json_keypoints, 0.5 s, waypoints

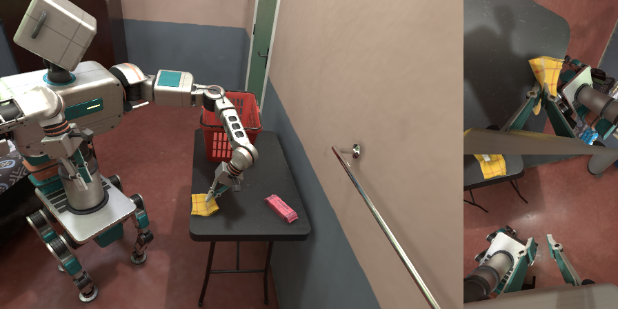R 425 -120 269, 18 10 -98, 69 -72 6, 30. L 594 283 37, -34 -34 -88, -63 -61 48, 4. Camera 1175 -363 896, -49 65 -58, 75 65 9
{"right": {"points": [402.6, -132.0, 386.4, 407.2, -102.2, 267.6, 442.0, -138.1, 270.5]}, "left": {"points": [635.0, 322.9, 142.1, 587.0, 275.4, 42.2, 601.9, 289.9, 30.9]}}

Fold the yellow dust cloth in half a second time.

{"right": {"points": [402.6, -132.0, 386.2, 407.2, -102.2, 267.4, 442.0, -138.1, 270.2]}, "left": {"points": [649.9, 337.5, 140.9, 601.7, 289.7, 41.1, 618.2, 305.8, 28.8]}}
